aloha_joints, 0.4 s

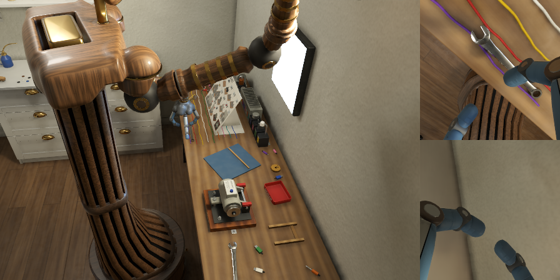R joints 21 107 33 85 -30 -56 -134, 484 -840 2135, 42 -81 41, 91 41 -10, 25, tips 0 -22 163, 144 0 160, 0 22 163, -146 -1 157. L joints -92 -46 62 119 -141 92 24, 463 290 882, 1 0 -100, 95 -30 1, 56, tips 0 37 169, 146 0 157, 0 -38 170, -144 0 160. Torso joints 530. Base. Camera -172 -1262 2166, 36 68 -64, 89 -45 2
[-1.610, -0.796, 1.083, 2.074, -2.465, 1.604, 0.421, 0.29, 0.000, 0.037, 0.169, 0.146, 0.000, 0.157, 0.000, -0.038, 0.170, -0.144, 0.000, 0.160, 0.363, 1.871, 0.578, 1.479, -0.517, -0.971, -2.344, 0.13, 0.000, -0.022, 0.163, 0.144, 0.000, 0.160, 0.000, 0.022, 0.163, -0.146, -0.001, 0.157, 0.530, 0.000, 0.000, 0.000]

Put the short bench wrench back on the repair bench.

[-1.417, -0.913, 0.968, 2.213, -2.434, 1.572, 0.394, 0.30, 0.000, 0.039, 0.171, 0.146, 0.000, 0.157, 0.000, -0.040, 0.171, -0.147, 0.000, 0.156, 0.362, 1.870, 0.578, 1.477, -0.518, -0.969, -2.343, 0.13, 0.000, -0.023, 0.163, 0.146, 0.000, 0.158, 0.000, 0.023, 0.163, -0.146, -0.001, 0.158, 0.530, 0.000, 0.000, 0.000]
